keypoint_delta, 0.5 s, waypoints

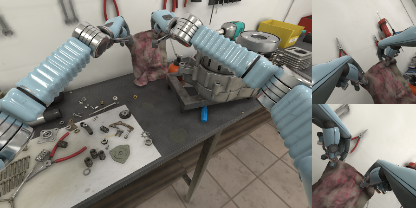R -2 222 692, -12 86 50, -34 -51 79, 0, tips 17 83 125, 18 94 128, 6 70 80, -10 65 58, -22 62 51. L -106 231 643, 30 85 44, 4 45 -89, 0, tips 17 -82 126, 17 -96 128, 6 -64 78, -10 -71 110, -21 -61 53. Head -19 41. Camera 1357, 0 66 75, 100 0 0

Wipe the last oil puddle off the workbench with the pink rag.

R501547468530511476529517479t501518492i505476490m501499497r500500500l501500500 L511573485522506450524513453t502479491i505523490m501502493r501513486l500500500
